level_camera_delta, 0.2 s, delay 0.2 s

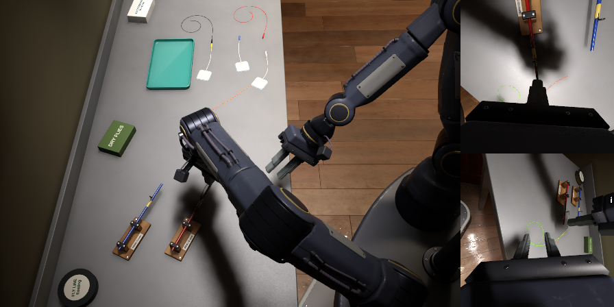R 74 935 551, -65 69 -32, -75 -66 10, 30. L -96 944 535, 0 100 0, -78 0 62, 0. Camera 1011, -4 84 54, 100 5 0

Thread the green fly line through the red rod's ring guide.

R500500500 L497502492500503500501
